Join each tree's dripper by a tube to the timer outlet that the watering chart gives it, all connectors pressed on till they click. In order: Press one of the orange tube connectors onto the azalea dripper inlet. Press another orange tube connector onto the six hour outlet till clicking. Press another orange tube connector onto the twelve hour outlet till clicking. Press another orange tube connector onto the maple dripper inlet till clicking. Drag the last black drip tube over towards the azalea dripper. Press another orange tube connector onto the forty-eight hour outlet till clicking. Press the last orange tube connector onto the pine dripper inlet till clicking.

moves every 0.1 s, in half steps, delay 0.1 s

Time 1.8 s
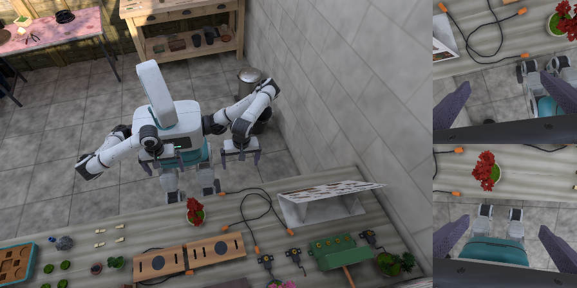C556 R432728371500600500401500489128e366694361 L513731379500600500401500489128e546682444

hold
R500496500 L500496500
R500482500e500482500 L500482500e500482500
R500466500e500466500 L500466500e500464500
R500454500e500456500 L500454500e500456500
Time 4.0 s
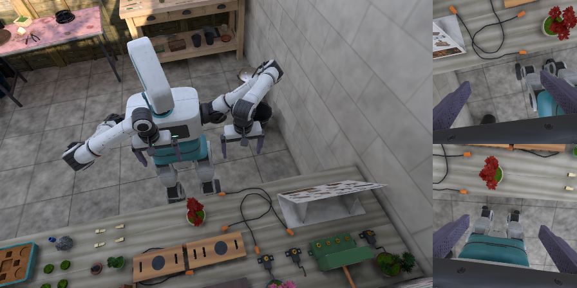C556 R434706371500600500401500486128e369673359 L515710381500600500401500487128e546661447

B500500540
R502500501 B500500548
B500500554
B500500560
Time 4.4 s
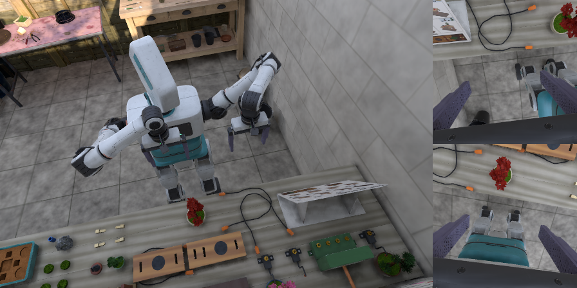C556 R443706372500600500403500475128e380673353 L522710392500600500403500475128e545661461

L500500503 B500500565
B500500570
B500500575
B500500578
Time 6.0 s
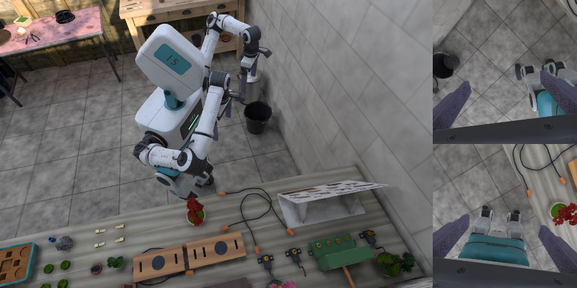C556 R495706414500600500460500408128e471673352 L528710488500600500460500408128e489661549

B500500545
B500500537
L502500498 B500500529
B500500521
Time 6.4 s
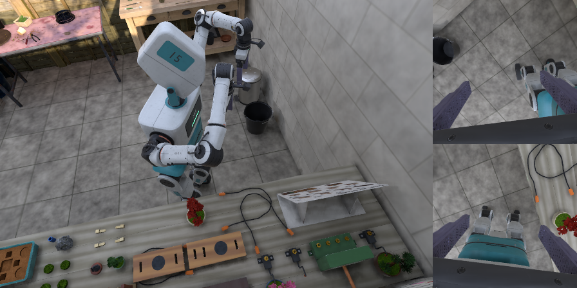C556 R499706424500600500473500404128e484673359 L522710502500600500473500404128e474661557

R500500498 B500500513
L500500498 B500500506
hold
hold
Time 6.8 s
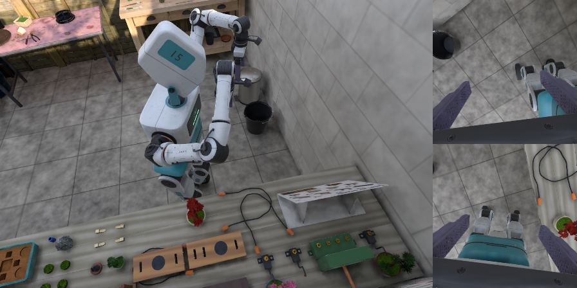C556 R500706427500600500478500403128e488673362 L519710506500600500477500403128e469661558

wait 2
E500499
E500488
E500469
E500442
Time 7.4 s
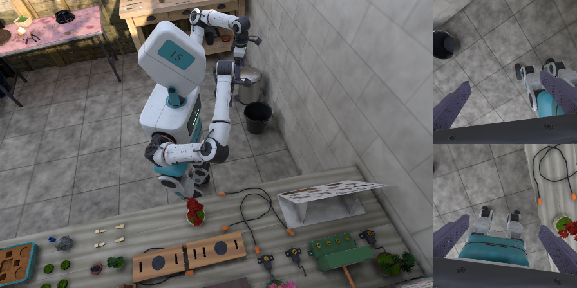C556 R500706427500600500478500403128e488673362 L519710506500600500477500403128e469661558

E500415
E480409
E430437
E382468
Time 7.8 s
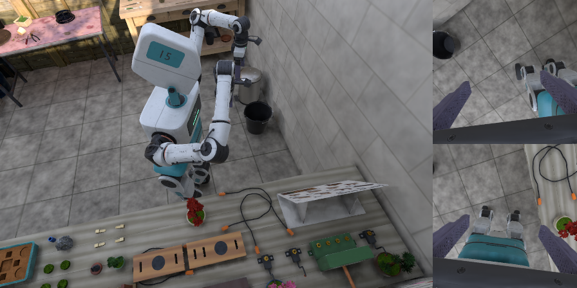C556 R500706427500600500478500403128e488673362 L519710506500600500477500403128e469661558

E348489
E333497
E330499
E342507
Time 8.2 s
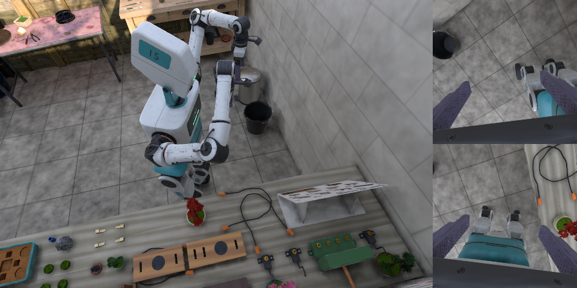C556 R500706427500600500478500403128e488673362 L519710506500600500477500403128e469661558

E396551
E446586
E482601
E494589
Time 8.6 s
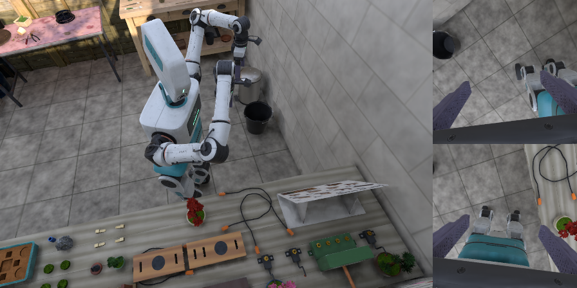C556 R500706427500600500478500403128e488673362 L519710506500600500477500403128e469661558

E498565
hold
hold
hold
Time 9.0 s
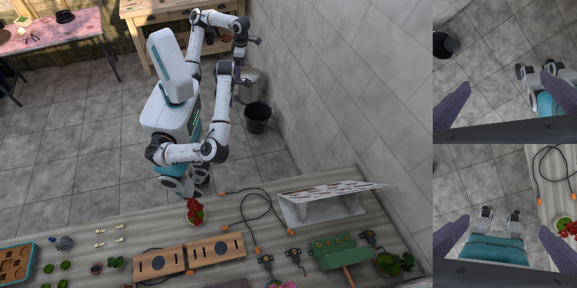C556 R500706427500600500478500403128e488673362 L519710506500600500477500403128e469661558

hold
hold
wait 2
R504508486498514499495e488490486
R508516472494528499487e474478473
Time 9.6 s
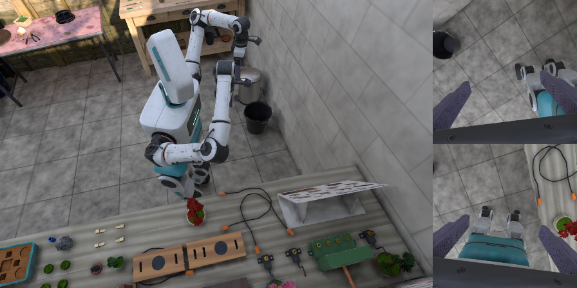C556 R500706427500600500478500403128e488673362 L519710506500600500477500403128e469661558

R509522461492538498500e464470467
R511526455492546498478e456466464
R512530449493552496500e446460465
R513532447491554495490e442458472
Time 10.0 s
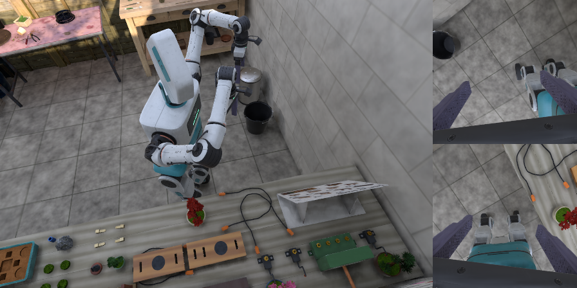C556 R502711419501600495452496413107e481667355 L519710506500600500477500403128e469661558

R514532445491554492500e455472478
R514532445491556492492e471490478
R514534445492556490500e481498477
R514534445492554490491e483500478
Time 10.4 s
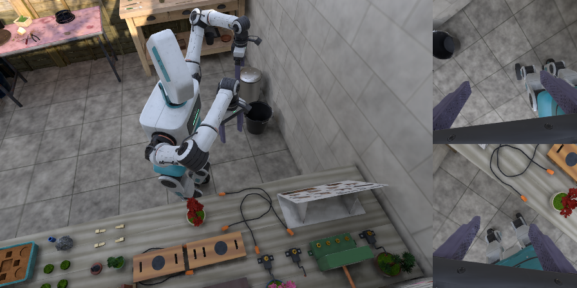C556 R505718408502599487420494440089e471661349 L519710506500600500477500403128e469661558

R514534445490554489500
R514534445491554488491
R513536447492554486500
R513536447492554486491
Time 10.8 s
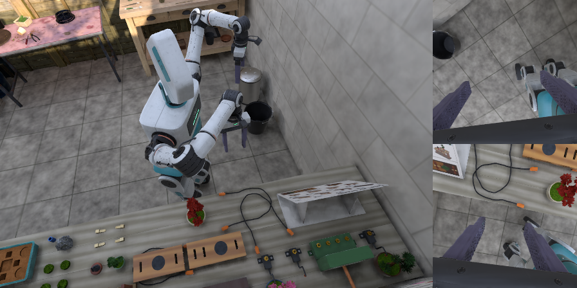C556 R508726396503598480402499478071e468661345 L519710506500600500477500403128e469661558

R513534447490554485500e487498490
R515534448491554483491e486496492
R515536448492554481500
R513538447492552481491
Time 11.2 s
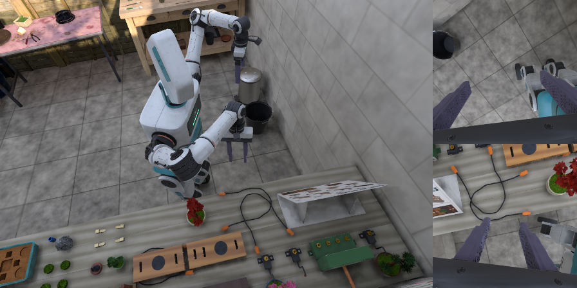C556 R512734384505596472403510520053e465662342 L519710506500600500477500403128e469661558

R512538449492552481500
R514538450494552480491
R514538450493552477500
R514538450493552477500e498502496
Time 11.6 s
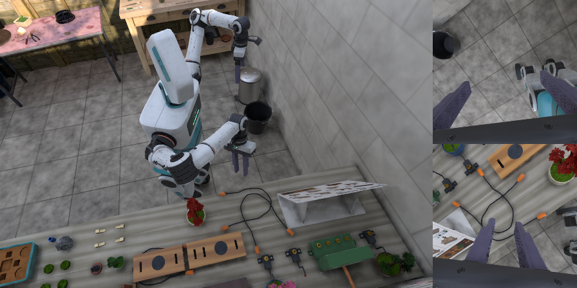C556 R515742373506594465420525555035e464663339 L519710506500600500477500403128e469661558

R511538451493552477500e498500499
R511538451492550474500e506516487
R513540452493550473500e510534476
R513540452495550474500e513548471
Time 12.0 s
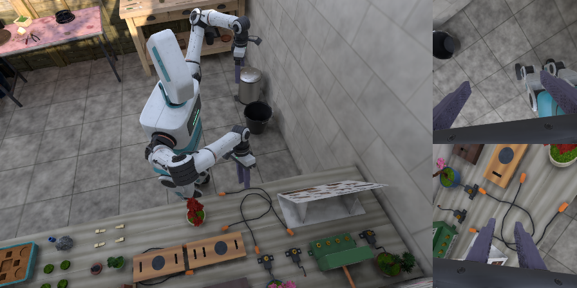C556 R518751362507590458453540579035e465665338 L519710506500600500477500403128e469661558

R513540452493548473500e512540477
R513540452494548471500e511538481
R512542453494548471500e511542478
R512544453495548469500e510542483
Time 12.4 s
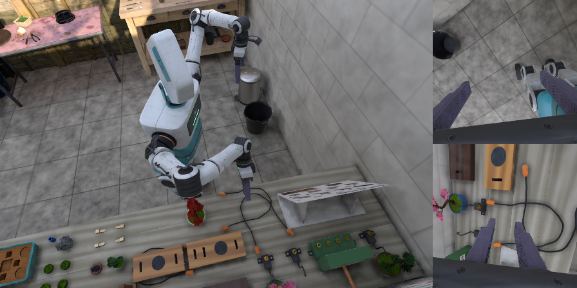C556 R521760351509587451494549587035e467674332 L519710506500600500477500403128e469661558

R512544456494548468500e510548480
R511544458494546468500e509546482
R511544458495546466500
R510546457496546465500e505546484
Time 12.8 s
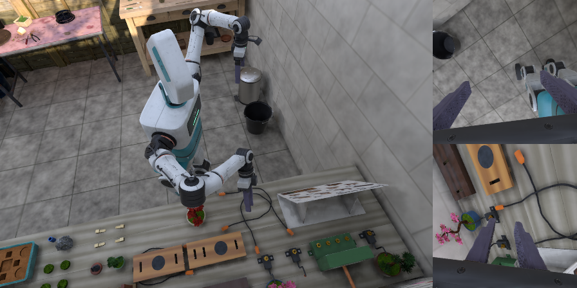C556 R523770341510583445537549579035e470684328 L519710506500600500477500403128e469661558

R510546460496544465500e502554480
R510548460496544465500
R509550461494544464500
R510550464495542462500
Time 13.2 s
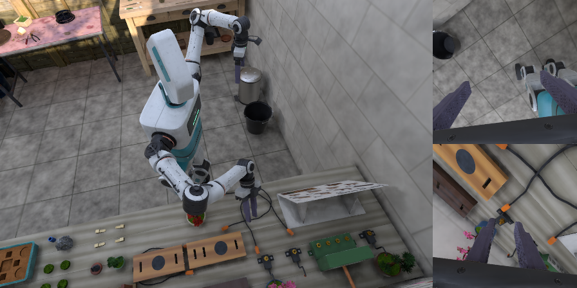C556 R526780332511578439573536559035e471695325 L519710506500600500477500403128e469661558

R509550466497540463500
R508550467497538463500e505548496
R507554469496532467500e500556493
R506556471497526475500
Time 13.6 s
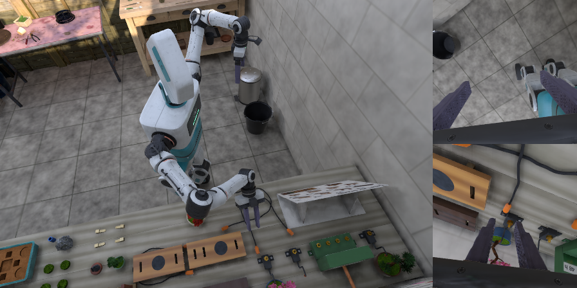C556 R528791325512573433594514531035e473704325 L519710506500600500477500403128e469661558

R507550476499516483500
R506542483499508490500
R503526490
hold
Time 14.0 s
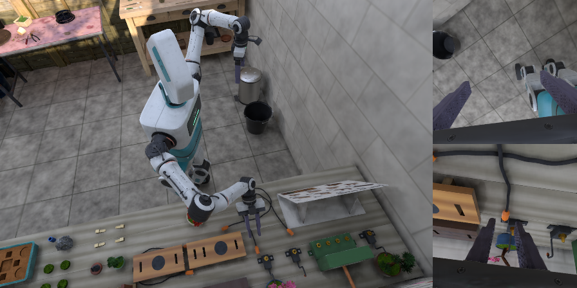C556 R529802319512571430598500517035e474713325 L519710506500600500477500403128e469661558

hold
hold
R503506483
R506514466
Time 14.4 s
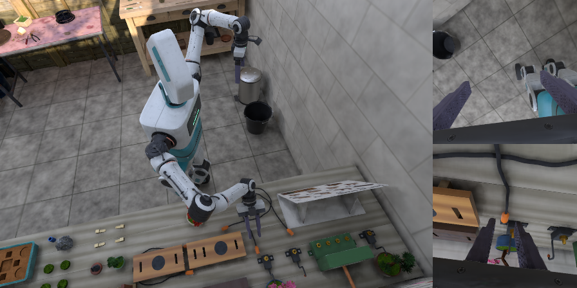C556 R530803318512571430598500518035e474714325 L519710506500600500477500403128e469661558

R506522455500498500500
R507528453
R506532459
R507532469
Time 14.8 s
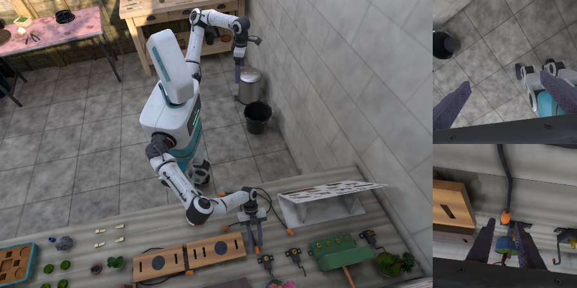C556 R531809309512571430598500518035e472716323 L519710506500600500477500403128e469661558

R505530480
R502524489500500500465
R500514496
hold
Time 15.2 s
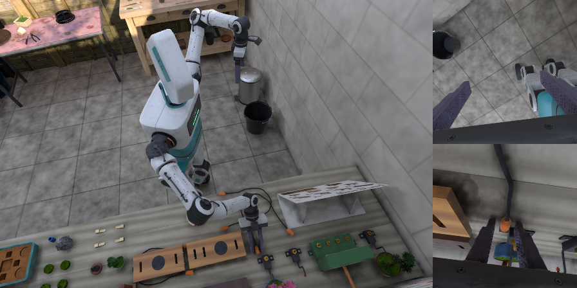C556 R532815305512571430598501518035e472719324 L519710506500600500477500403128e469661558

hold
hold
hold
hold
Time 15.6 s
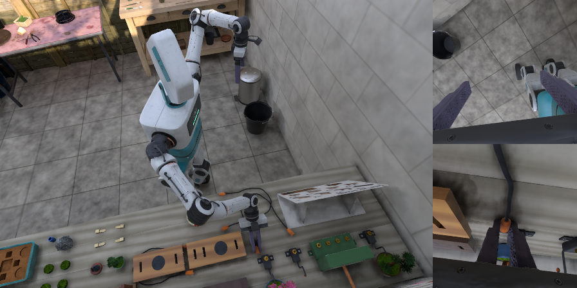C556 R532815305513571430598500518017e472720324 L519710506500600500477500403128e469661558

hold
R500496500500498500500
R500486500500494504500
R500476500498490511500
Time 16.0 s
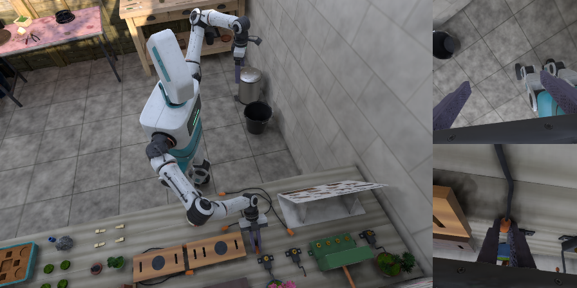C556 R532814305513571430598501519017e472719324 L519710506500600500477500403128e469661558

R500474500498482520500
R500476500495476527500e497490498
R502474501494470534500e498488499 Le500500500
R502474501493464538500e503482499
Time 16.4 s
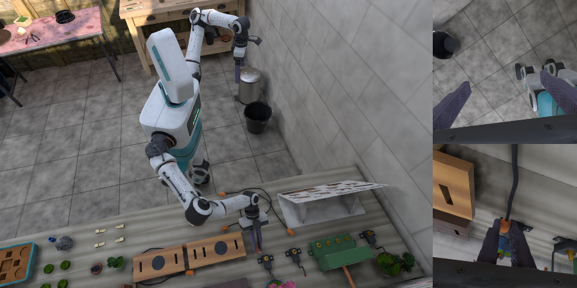C556 R532808305512571430593518533017e471716323 L519709506500600500477500403128e469660559

R502472501494462541500e496492495 Le499504497
R500470500494462541500e496490495
R500474500494462541500e503482499
R503474502495462544500e502484501
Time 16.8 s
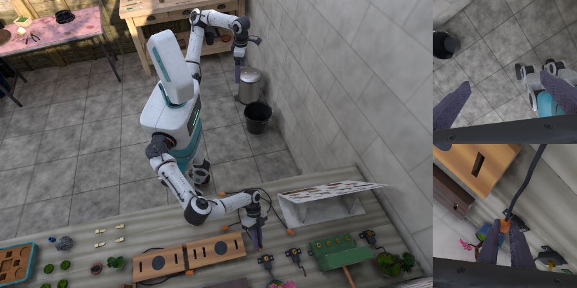C556 R532802305511571430570545556017e470713322 L519710506500600500477500403128e469661558

R505472503496462542500e500492500
R503474502496462542500e498492499
R502474501496462542500e503484502 Le498500499
R504472500496462542500
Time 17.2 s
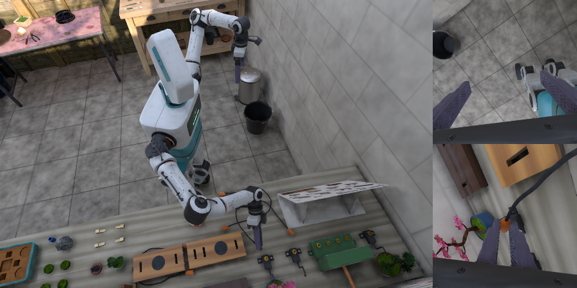C556 R533796305508571430533564569017e470711322 L519710506500600500477500403128e469661558

R506474501496462542500
R508474502496462542500e502494501
R508474502496462542500e502496501 Le502502501
R506476501497462543500
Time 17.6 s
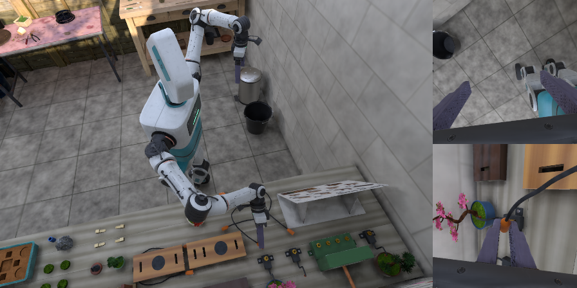C556 R534790306506571430491571570017e471707323 L519710506500600500477500403128e469660558

R511476502497460543500
R515478498499462541500
R517490491499462541500
R518502490499460541500e514502511
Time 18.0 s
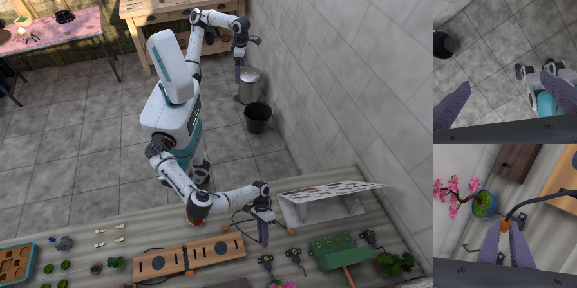C556 R537786306504571430450562560017e473704325 L519710506500600500477500403128e469661558

R514512488498460543500e509518505
R511518486499462541500e512516507
R507522485499462541500e511506509
R504522486499460541500e509506508
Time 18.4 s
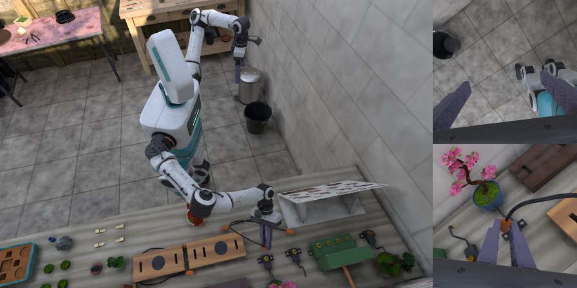C556 R540789303502571429418542540017e476706327 L519710506500600500477500403128e469661558

R502522485499462541500e503518502
R502522485500464539500e504526500
R499522486500468535500
R501522487500470531500
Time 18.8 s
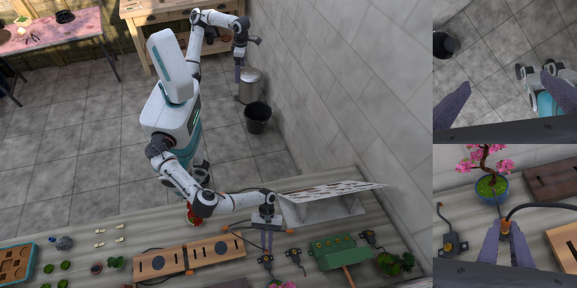C556 R540794299500571429402514514017e477710328 L519710506500600500477500403128e469660558

R502524485501480522500
R500526484500488512500
R499518490
hold
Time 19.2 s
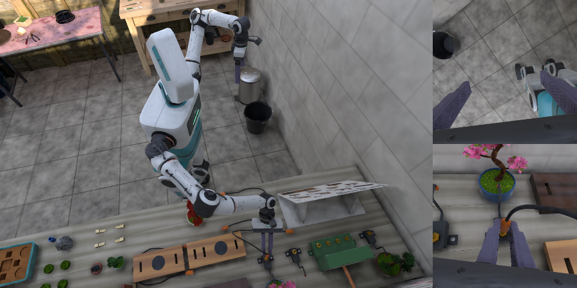C556 R541798297500571429400501501017e478712329 L519710506500600500477500403128e469660559

R500498500500500500500
R500498500
hold
hold
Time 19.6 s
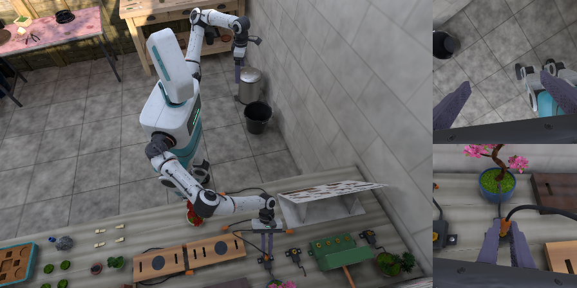C556 R541799296500570429400500500017e478712329 L519710506500600500477500403128e469660559

hold
R500500500
hold
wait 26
R502510497501500503500
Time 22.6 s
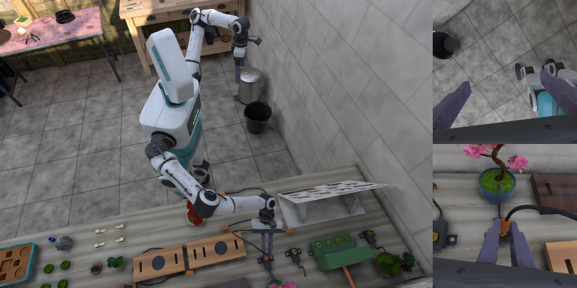C556 R541799296500570429400500500017e478713329 L519710506500600500477500403128e469660559

R505520496500500504500
R504520498
R500518500
R500516500e498520499
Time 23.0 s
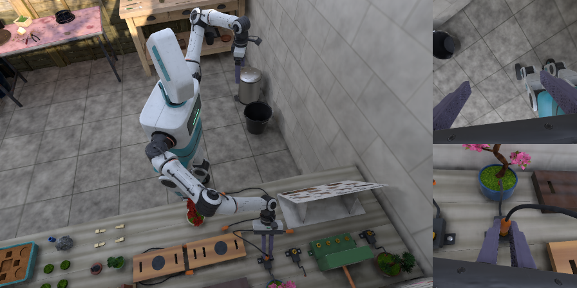C556 R541803296499570429400498500017e480715330 L519710506500600500477500403128e469660559

R500516500e495524497
R499520497
R500526496503500499500
R499528495504500500500
